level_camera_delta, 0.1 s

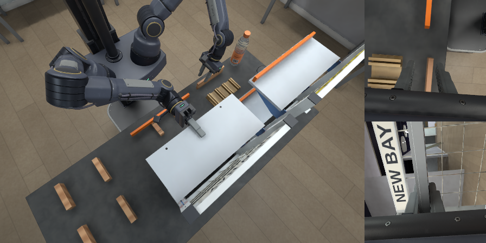R 87 589 187, 63 -1 -78, 1 100 -1, 12. L 140 788 571, -27 94 -22, -63 0 78, 36. Base. Camera 912, 3 93 37, 100 -4 0

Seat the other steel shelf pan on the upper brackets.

R500501500500500500517 L500500500500500500500
